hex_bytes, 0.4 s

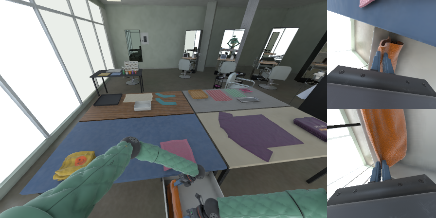R 115 912 176, -70 70 -8, 70 71 9, 6. L 90 911 366, -70 71 -9, 70 71 9, 8. Base. Head -7 33. Camera 1695, 0 55 83, 100 0 0

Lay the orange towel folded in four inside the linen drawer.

8078ED78E7F47FF801EFA8018F078B800800800F33800800800800800
